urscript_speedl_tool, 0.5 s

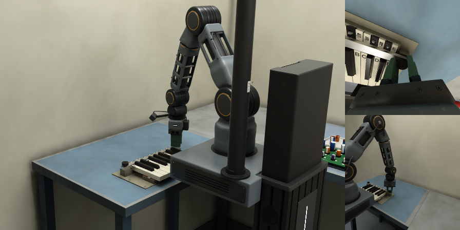R 28 678 1786, 0 100 0, 14 0 99, 24. Base. Camera 735, 1 30 95, 100 -2 0

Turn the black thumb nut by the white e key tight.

speedl(in_tool([0.000, 0.000, 0.000, 0.00, 0.00, 0.91]), a=5)
rq_move(207)
set_base([0.000, 0.000, 0.000])
